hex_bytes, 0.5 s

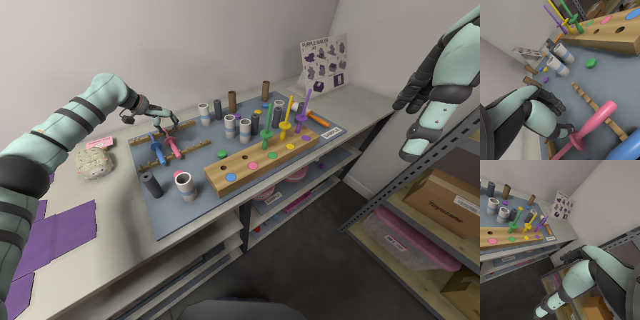R 171 97 140, 0 100 -3, 55 3 84, 81, tips 13 -10 103, 18 89 104, 3 90 105. L -270 373 497, -3 100 4, -82 0 -57, 26, tips 13 -20 105, 17 -58 106, 3 -59 105. Base. Head 3 36. Camera 1302, -1 74 68, 100 1 0

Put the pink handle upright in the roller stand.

8017FE80080080080000080080080080080080080080080077D85891B7FC89D811AEE800800800800800800800800800800800800800800
